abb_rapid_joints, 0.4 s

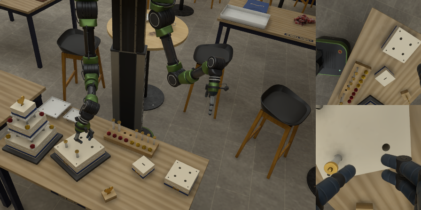R joints -15 13 82 -33 -75 -119, 577 -145 918, -3 2 -100, -73 68 4, 33, tips 0 -25 145, 12 25 147, -12 25 147. L joints 49 23 117 29 -108 151, 439 550 1194, 0 0 -100, 100 4 0, 126, tips 0 75 145, 12 -74 147, -12 -74 147. Torso joints 768. Base. Camera 1756 305 2293, -75 -2 -66, -10 99 7
T_ROB_R: MoveAbsJ [-14.8,13.1,81.8,-32.7,-75.3,-119.4], vmax, fine, tool0;
T_ROB_R: g_MoveTo 33.0;
T_ROB_R: Set_thumb [0.0,-25.5,145.4];
T_ROB_R: Set_index [11.5,24.7,146.8];
T_ROB_R: Set_middle [-11.5,24.5,146.6];
T_ROB_L: MoveAbsJ [48.8,23.4,116.6,29.4,-107.6,150.9], vmax, fine, tool0;
T_ROB_L: g_MoveTo 126.1;
T_ROB_L: Set_thumb [0.0,75.2,145.4];
T_ROB_L: Set_index [11.5,-74.1,146.5];
T_ROB_L: Set_middle [-11.5,-74.1,146.5];
Set_torso [767.7];
Set_base [0.0,0.0,0.0];

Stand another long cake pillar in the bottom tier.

T_ROB_R: MoveAbsJ [-27.8,1.0,95.6,-36.1,-83.2,-109.9], vmax, fine, tool0;
T_ROB_R: g_MoveTo 32.7;
T_ROB_R: Set_thumb [0.0,-24.7,144.7];
T_ROB_R: Set_index [11.5,24.7,146.9];
T_ROB_R: Set_middle [-11.5,24.4,146.7];
T_ROB_L: MoveAbsJ [48.7,23.4,116.6,29.3,-107.5,150.9], vmax, fine, tool0;
